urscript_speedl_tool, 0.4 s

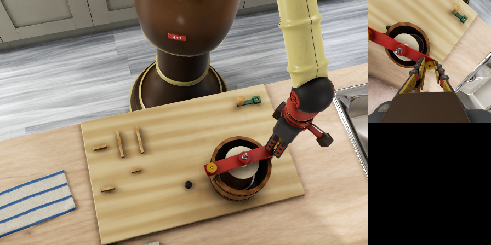R 282 1016 399, 0 100 0, 66 0 75, 24. Base. Camera 2141, 3 91 41, 100 -4 0

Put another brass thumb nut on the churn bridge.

speedl(in_tool([0.001, -0.001, 0.001, -0.01, -0.01, -0.39]), a=5)
rq_move(179)
set_base([0.000, 0.000, 0.000])
